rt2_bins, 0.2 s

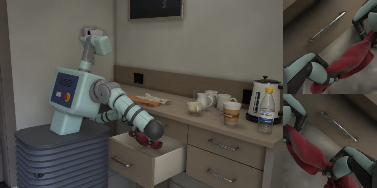R 436 -232 651, 5 16 -99, 100 0 5, 2, tips 10 27 105, 14 41 105, 2 42 106. L 436 -101 651, 5 -16 -99, -100 1 -5, 3, tips 13 -26 105, 16 -41 105, 3 -41 106. Base. Camera -675 -1306 1259, 67 71 -20, 73 -69 2

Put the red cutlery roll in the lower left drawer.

0 128 128 128 129 126 127 255 128 128 128 128 128 128 128 128 128 128 128 129 128 126 128 255 128 128 128 128 128 128 128 128 128 128 128 128
